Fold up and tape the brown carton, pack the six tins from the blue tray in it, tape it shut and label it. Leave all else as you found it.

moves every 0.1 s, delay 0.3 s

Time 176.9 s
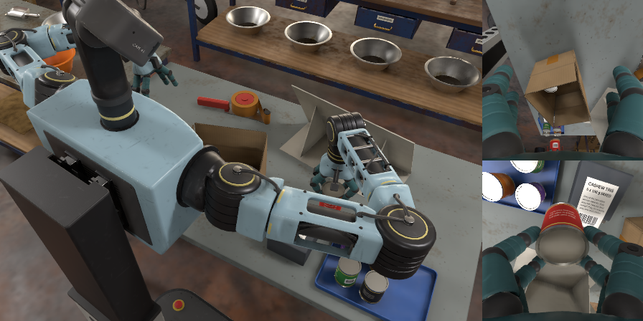C547 R554704415504600504402503521046t519469630i519531631m481525631r481474631e562642337 L433690495518598489550500587112t519566631i519434631m481434631r481567631e352640472

R435484537501471503500
R435485536501471503500e491501565
R437487536502471503500e486500563
R438489536502472503500e480498563
R440492535503472503500e476499559
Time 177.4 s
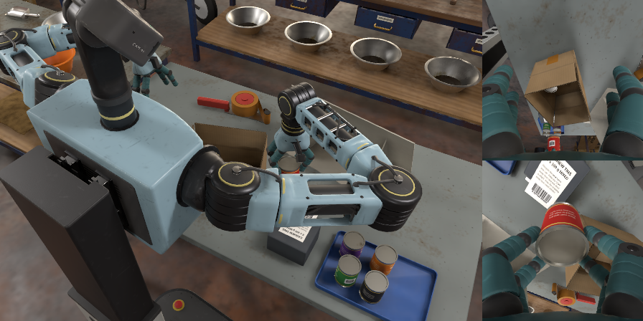C547 R526698432498600505403499478046t519469630i519531631m481525631r481474631e564645362 L433690495518598489550500587112t519566631i519434631m481434631r481567631e352640472

R442495534503472503500
R444499533504472503500
R446502532504471503500
R448504532504472502500
R450505532504472502500
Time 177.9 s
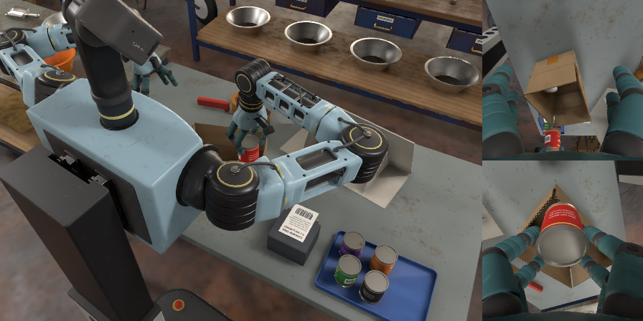C547 R499694447493600504421497439046t519469630i519531631m481525631r481474631e555644389 L432690496518598489550500587112t519566631i519434631m481434631r481567631e352640472

R450506532505472502500
R453507530505473503500
R467505520504481502500
hold
hold
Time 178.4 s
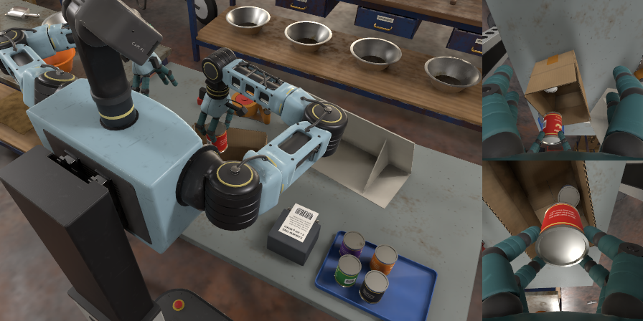C547 R476695462488599504453498412046t519469630i519531631m481525631r481474631e539646407 L432690496518598489550500587112t519566631i519434631m481434631r481567631e352640472

hold
hold
R500499499501500500500
hold
R498510499
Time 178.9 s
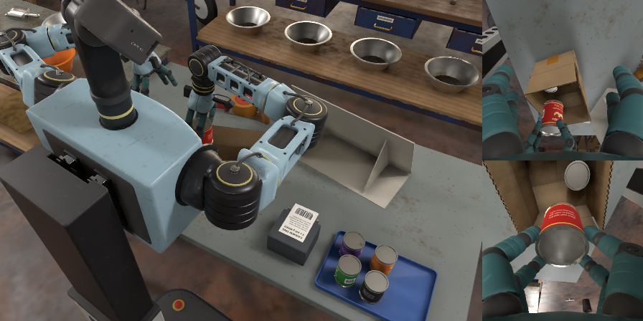C547 R467697467485599505469500405046t519469630i519531631m481525631r481474631e532647412 L432690495518598489550500587112t519566631i519434631m481434631r481567631e352640472

R498529499e497510500
R495546499i501461484m501466485r501534485
R491553499
R489555499i501461484m501466485r501534485
R491556499i501462484m501466485r501534485
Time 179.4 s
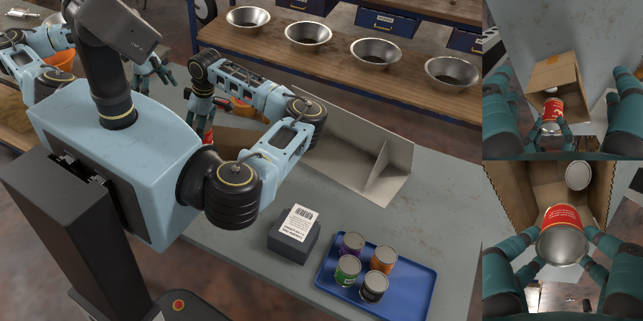C547 R467699467485599505469500405046t519469630i519531631m481525631r481474631e531648412 L432690496518598489550500587112t519566631i519434631m481434631r481567631e352640472

R495557498i501461484m501466485r501534485
R498557498i501461484m501466485r501534485
R500552498i501461484m501466485r501534485
R501544498i501461484m501466485r501534485
R501534498i501462484m501466485r501534485
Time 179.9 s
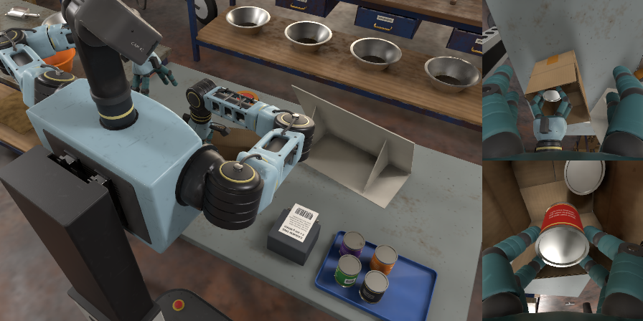C547 R463725468485599505469500405046t519469630i519531631m481525631r481474631e526659412 L432690496518598489550500587112t519566631i519434631m481434631r481567631e352640472

R500526498i501462484m501467485r501534485
R500518499i501461484m501467485r501534485
R500510499i501461484m501466485r501534485e496501501
R500503499i501462484m501466485r501534485
Ri501462484m501467485r501534485
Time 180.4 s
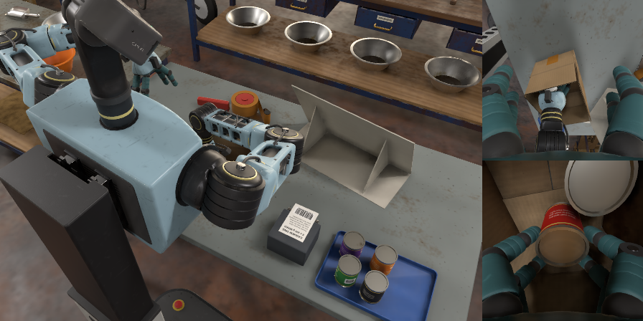C547 R463743467485599505469500405046t519469630i519531631m481525631r481474631e521668411 L432690496518598489550500587112t519566631i519434631m481434631r481567631e352640472

Ri501462484m501467485r501534485
Ri501461484m502467485r502534485
Ri502461484m502467485r502534485
R501499498i502462484m502467485r502534485
R502499497i502462484m502467485r502534485
Ri502462484m502467485r502534485
Ri502461484m502467485r502534485
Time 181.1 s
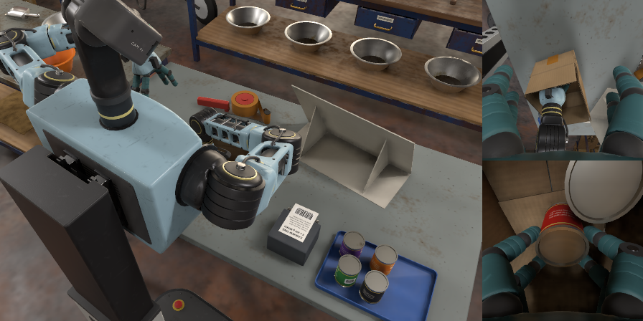C547 R463746468485599505469500405046t519469630i519531631m481525631r481474631e521668411 L432690495518598489550500587112t519566631i519434631m481434631r481567631e352640472

Ri502461484m502467485r502534485
Ri502462484m502467485r502534485
Ri502462484m502467485r502534485
Rt499518496i501470490m501474490r501526490
Rt500506499i501489498m501491498r501509498
Rt500499500i500501500m500501500r500499500
Rt500497500i500503500m500503500r500497500
Rt500495500i500505500m500505500r500496500
Rt500483501i500517500m500522500r500479500
Rt499482500i500517499m500523499r500475499
Rt499490500i500511500m500516500r500483500
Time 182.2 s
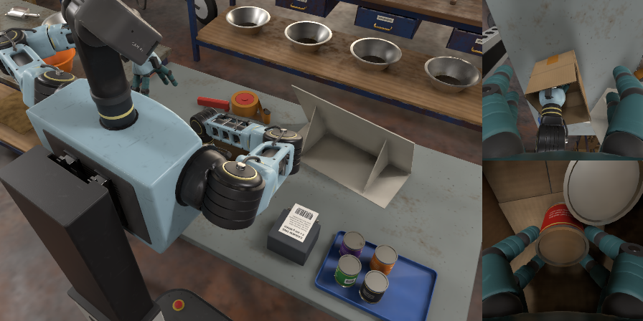C547 R463746467485599505469500405051t519466630i519533631m481527631r481472631e521668411 L432690495518598489550500587112t519566631i519434631m481434631r481567631e352640472

Rt500499500r500494500
Rm500501500
R500498499t500502500
R500492499r500501500
R501483499
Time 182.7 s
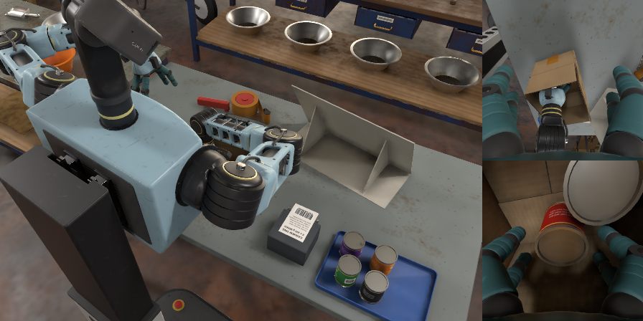C547 R464746467485599505469500405082t519451631i519549631m481548631r481451631e521668411 L432690495518598489550500587112t519566631i519434631m481434631r481567631e352640472

R505468498
R512454497
R523440497
R530432496
R528427496
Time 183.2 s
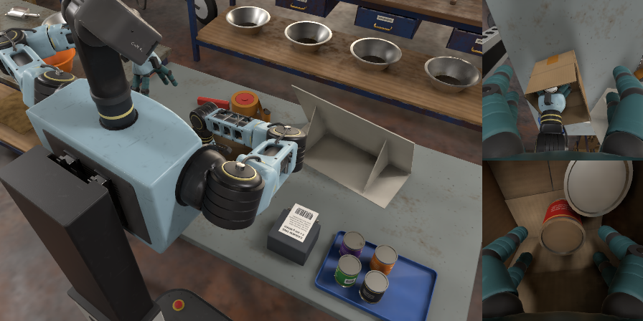C547 R464739467485599506469501405080t519452631i519549631m481548631r481452631e523666411 L432690496518598489550500587112t519566631i519434631m481434631r481567631e352640472

R523429494499501500500e522467495
R529444485498506500500e527473486
R541461474497513499500e535479474
R554479464497521499500e542488460
R562491458497526498500e543493450
